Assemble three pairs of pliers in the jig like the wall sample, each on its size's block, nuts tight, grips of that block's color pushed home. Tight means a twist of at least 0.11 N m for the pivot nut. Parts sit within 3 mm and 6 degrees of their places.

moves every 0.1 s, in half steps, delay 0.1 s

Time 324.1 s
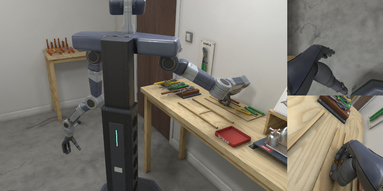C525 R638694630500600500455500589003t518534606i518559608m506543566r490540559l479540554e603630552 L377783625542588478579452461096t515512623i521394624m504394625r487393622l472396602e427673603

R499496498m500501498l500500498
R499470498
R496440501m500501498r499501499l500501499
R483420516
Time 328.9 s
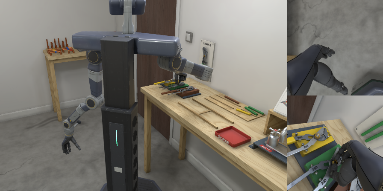C525 R570683700500600500571500571003t517534606i518558608m506545563r490543556l478542551e591629613 L377783625542588478579452461096t515512623i521394624m504394625r487393622l472396602e427673603

R499500496499610498500
R497500495498612499500
R497500495498606499500e406486573
R497500497498596499500
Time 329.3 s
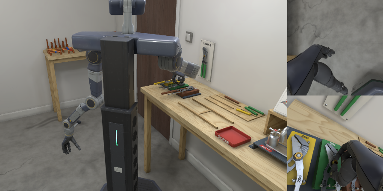C525 R570683700500600499600500498003t517534606i518558608m506545563r490543556l478542551e573628629 L377783625543588478579452461096t515512623i521394624m504394625r487393622l472396602e427673603

R497500497498586499500t501506498i501494497
R495500495499554498500t501502499i501498499
R497498495498514493500t500499500i500501500
R501498496499468496500t500497500i500502500
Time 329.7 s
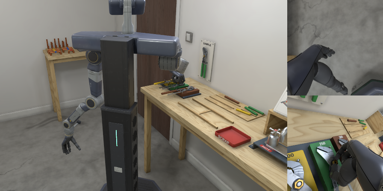C525 R569683700503600499592497460004t517533606i518559608m506545563r490543556l478542551e561625636 L377783625543588478579452461096t515512623i521394624m504394625r487393622l472396602e427673603

R503498495501434498500t500496500i499503500e570522463
R503500495500414500500t500496500i499503500
R503500497498402499500t500498500i499503500m500499502r500499502l500499501e589512437
R501498498500394500500m500499506r500497503
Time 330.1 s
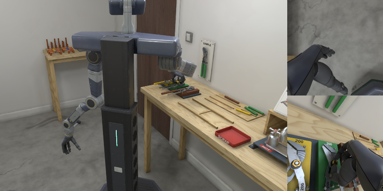C525 R570683700504600501598496519010t517529606i518563608m506544563r490543556l478542551e578629625 L377783625543588478579452461096t515512623i521394624m504394625r487393622l472396602e427673603

R499500498499392502500m500499507r500497504l501498505e587500422
R500498500499392502500t501501500m500500506r500499506
R502498501500392500500i500501500m500500505r500500505e567486425
R500498500502398501500m500500504r500499503l500500502
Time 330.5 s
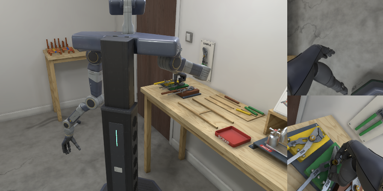C525 R570683700503600502545497589009t517530606i518564608m506543572r490540563l479539556e595628608 L377783625542588478579452461096t515512623i521394624m504394625r487393622l472396602e427673603

R499496502501410502500m500500502r500500502l500500502e543464455
R499496502499420502500m500500502r500500502
R501496502499428502500l500500502e520464489
R501496502501434502500r500500502
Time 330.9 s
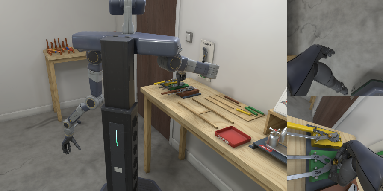C525 R570684700500600502494498600009t518530606i518565608m506543574r490540565l479539558e602621601 L377783625543588478579452461096t515512623i521394624m504394625r487393622l472396602e427673603

R501496502502436501500r500500501
R499496502502436501500
R498498501500430500500
R498498501500426500500
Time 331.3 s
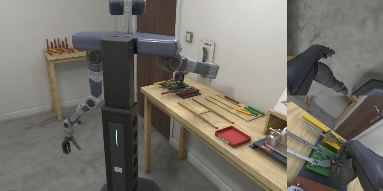C525 R570683701499600502448497585009t518530606i518565608m506543574r490540566l478539559e600623603 L377783625542588478579452461096t515512623i521394624m504394625r487393622l472396602e427673603

R498498501502424501500t500505500i501494500
R496500499502424501500
R497500497500424500500e446478579
R497496497500436500500t500497500i500494500
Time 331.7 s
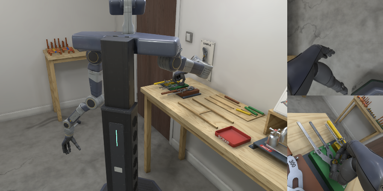C525 R570683701497600501410496544003t518533607i518560609m506543574r490540566l478539559e591623617 L377783625542588478579452461096t515512623i521394624m504394625r487393622l472396602e427673603

R498496499500464500500t500499499i500497498
Rt501503497i501495496m500500497r500500497l501500498
Rt501509496i501495496
Rm500500497r500500497l501500497
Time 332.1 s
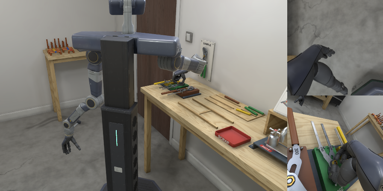C525 R569683701496600501404496529003t518533606i518558607m506543572r490540564l479539558e586621623 L377783625543588478579452461096t515512623i521394624m504394625r487393622l472396602e427673603

Rt500508497i501493497m500500497r500500497
R501498498501502498500m500500497r500500497l500500498
R501498498501526498500m500500497r500500497l500500498
R503500497500556500500t500508496m500500497r500500497l500501498
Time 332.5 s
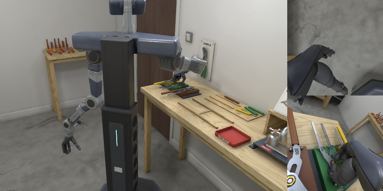C525 R569683702497600501407497537003t518533606i518558608m507543568r490540561l479540555e588622620 L377783625543588478579452461096t515512623i521394624m504394625r487393622l472396602e427673603

R503500495502572501500e558516422
R503500497502574501500m500500497r500501497l500501498
R501500496500574500500
R501500496500574500500
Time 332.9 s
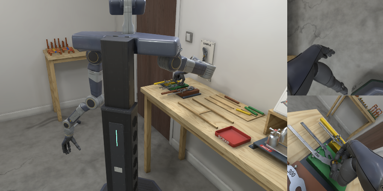C525 R570683701499600503439497579002t518533606i518558608m507543565r490541558l479541553e599624605 L377783625543588478579452461096t515512623i521394624m504394625r487393622l472396602e427673603

R501500496500570500500m500501498r500501499l500501498
R501500496499566502500e508500484
R499500496499566502500e493532488
R499500496500570500500m500501499r499501499e485542496
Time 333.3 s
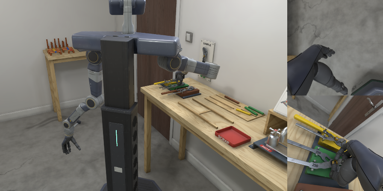C525 R570683701500600503485497599003t517534606i518558608m507544563r490541557l478542551e601625600 L377783625543588478579452461096t515512623i521394624m504394625r487393622l472396602e427673603

R501500496500576500500
R501500496500580500500
R499500496498590499500e461524546
R499500496498602499500
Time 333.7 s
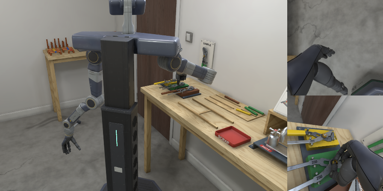C525 R570683701501600503544496590003t517534606i518558608m507545563r490542556l478542551e595631605 L377783625542588478579452461096t515512623i521394624m504394625r487393622l472396602e427673603

R499500496498610499500e433510580
R499500496498612499500
R499500496499612498500e411494586
R497500495498610499500
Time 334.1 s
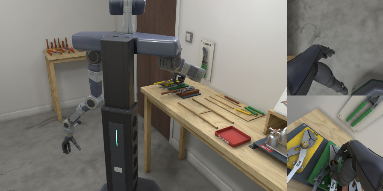C525 R570683700503600502595496530003t517534606i518558608m507545563r490542556l478542551e580632622 L377783625543588478579452461096t515512623i521394624m504394625r487393622l472396602e427673603

R497500495498602499500
R497500495498592499500
R497500495498576501500t501505497i501494497r500501500
R498500493498544501500t500501499i500498499r500501500
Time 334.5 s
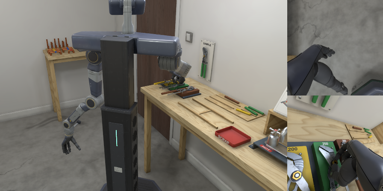C525 R570683700504600499593496464003t517534606i518559608m507545563r490542556l478542551e561628635 L377783625543588478579452461096t515512623i521394624m504394625r487393622l472396602e427673603

R498500493498516501500t500499500i500501500r500499500
Rt500497500i500502500r500499500
Rt500496501i500504500
Rt500496501
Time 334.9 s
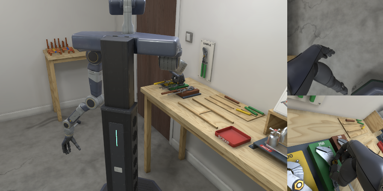C525 R569683700503600498590496457007t517531606i518561608m507545563r490542556l478542551e559627636 L377783625543588478579452461096t515512623i521394624m504394625r487393622l472396602e427673603

Rt500498500i499504500m500499502r500500502l500499501
Rm500499506r500500504l500499503
R501498498500492500500r500499503l501498506
R502498499500462500500m500500506r500499506l500499504e543512478
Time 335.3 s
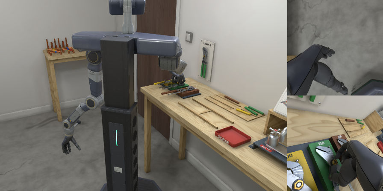C525 R569683700503600498591496459010t517529606i517565608m507544567r490541559l478540554e559627636 L377783625543588478579452461096t515512623i521394624m504394625r487393622l472396602e427673603

R504498499502434501500t501500500m500500506
R503500495500416500500r500500504l500500502
R503500497500402500500m500500503r500500502e588522434
R502500499500394500500m500500502r500500502
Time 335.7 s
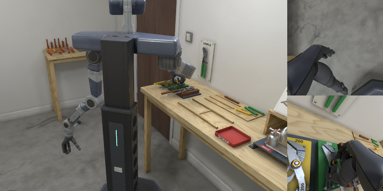C525 R570683700504600500598496518010t518529606i517565608m507544573r490540564l478540557e577632624 L377783625543588478579452461096t515512623i521394624m504394625r487393622l472396602e426672603

R501498498499392502500r500500502l501500502e585506419
R500498500499390502500
R500498500502390501500e568490423
R500498500502396501500l500499501
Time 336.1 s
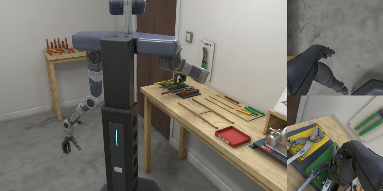C525 R570683700503600502553496585010t518529606i517565608m507544574r490540566l479540559e593632607 L377783625543588478579452461096t515512623i521394624m504394625r487393622l472396602e426672603

R499498502499410502500
R499496502499418502500e529472475
R501498502501424502500
R501496502501430502500e513472499
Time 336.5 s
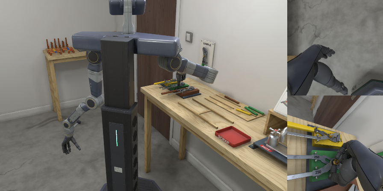C525 R570684700500600503492497600010t518529606i517565608m507544574r490540566l478539560e600627600 L377783625542588478579452461096t515512623i521394624m504394625r487393622l472396602e427673603

R501496502502434501500
R501496502502434501500
R498498499500428500500
R496498499500424500500
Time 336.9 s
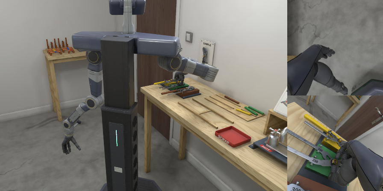C525 R570683701499600503445497583010t518529606i517565608m507544574r490540566l478539560e598627603 L377783625543588478579452461096t515512623i521394624m504394625r487393622l472396602e427673603

R496500499500424500500t500505500i501494499
R496498499500424500500e458478572
R498498499500424500500
R498496499502440501500t500499500i501495500
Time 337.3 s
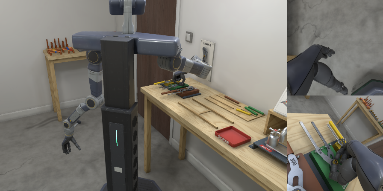C525 R570683701497600501409497541004t518533607i518560608m507544574r490540566l478539560e589623618 L377783625542588478579452461096t515512623i521394624m504394625r487393622l472396602e427673603

R497498497502470501500t500499499i500499499
Rt500502498i500497498m500500498r500500498l501501498
Rt501507496i501496497m500500497r500500497
Ri501495498l501500497
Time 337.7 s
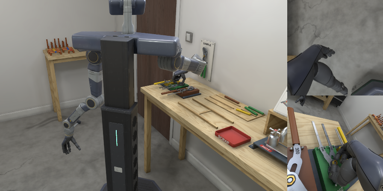C525 R569683701496600501404496528003t518533606i518558607m507544573r490540565l479539558e585622622 L377783625542588478579452461096t515512623i521394624m504394625r487393622l472396602e427673603

R501498498t500507497i501493497m500500497r500500497l501500497
R501498498500504500500m500500497r500500497
R502498499500528500500t500507497i501492497m500500497r500500497l500500498
R502500499500556500500m500500497r500500497l500500498
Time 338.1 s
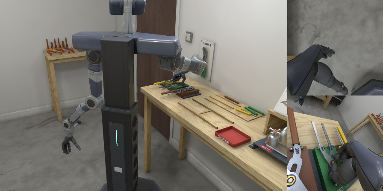C525 R569683701497600501407496536003t518533606i518558608m507544569r490540561l479539555e588623620 L377783625543588478579452461096t515512623i521394624m504394625r487393622l472396602e427673603

R503500497500570500500m500500497l500500498e552520427
R503500497500574500500m500500497r500501497l500501498
R503500497500574500500
R503500497500574500500m500500497r500501498l500501498
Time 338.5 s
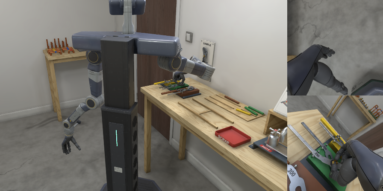C525 R570683701498600503438497579003t518533606i518558608m507544566r490541558l479540553e598626605 L377783625543588478579452461096t515512623i521394624m504394625r487393622l472396602e427673603

R501500496500574500500
R499502496500572500500m500501498r499501498l500501499e506512479
R499502496499572502500e486548484
R499502496499576502500e470560494
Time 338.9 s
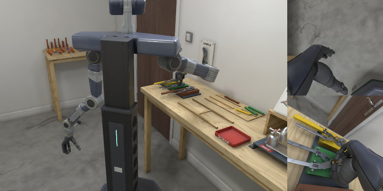C525 R570683701500600504488496599003t517533606i518558608m507545563r490542556l478541551e599629599 L377783625542588478579452461096t515512623i521394624m504394625r487393622l472396602e427673603

R501502496500582500500
R501500496498590499500
R501500496498600499500
R501502496498608499500e442512572
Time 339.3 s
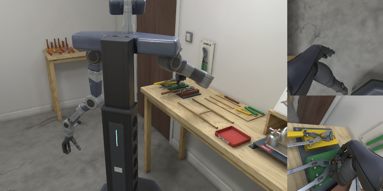C525 R570683701501600503551497586003t517533606i518558608m507545563r490542556l478541551e591638605 L377783625542588478579452461096t515512623i521394624m504394625r487393622l472396602e426672603

R500502494499610498500
R500502494499612498500e425488588
R499502496498612499500e418472590
R499502496498608499500
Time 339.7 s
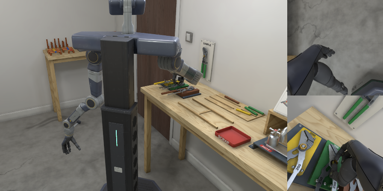C525 R570683700504600502598496522003t517533606i518558608m507545563r490542556l478541551e576635623 L377783625543588478579452461096t515512623i521394624m504394625r487393622l472396602e427673603

R499502496498596501500
R497502495498586501500r500501500
R498502493498562501500t501503499i501496498
R498500493498530501500t500499500i500500501r500499500
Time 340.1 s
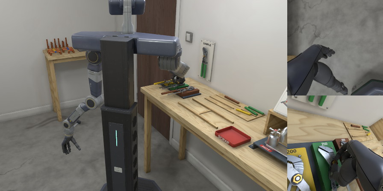C525 R570683700504600499592496462003t517534606i518558608m507545563r490542556l478541551e560629635 L377783625543588478579452461096t515512623i521394624m504394625r487393622l472396602e427673603

Rt500498500i500502500r500499500
Rt500497500i499503500
Rt500496501i499504499
R499500496t500497500
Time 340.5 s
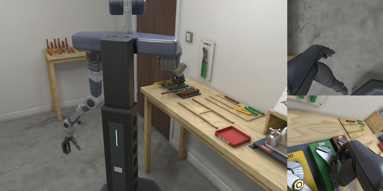C525 R570683700504600499591496459008t517530607i518561608m507545563r490541556l478541551e558628636 L377783625543588478579452461096t515512623i521394624m504394625r487393622l472396602e427673603

Rt500499500i499503500m500499504r500499502l500499502
Ri500502500m500500506r500499506l500499503
R502500499500478500500t501501500m500500506
R502498499500446500500m500500506l501499505e559524466
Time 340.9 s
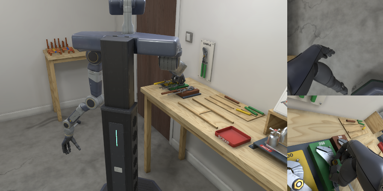C525 R570683700504600498593496465010t517529607i518564608m507544568r490540561l478540554e560630634 L377783625543588478579452461096t515512623i521394624m504394625r487393622l472396602e427673603

R503498497500424500500m499499505r500500502
R503500495500410500500r500500502l500500503
R503500497499398502500m500500502r500500502l500500502e586524425
R501498498499392502500r500500502
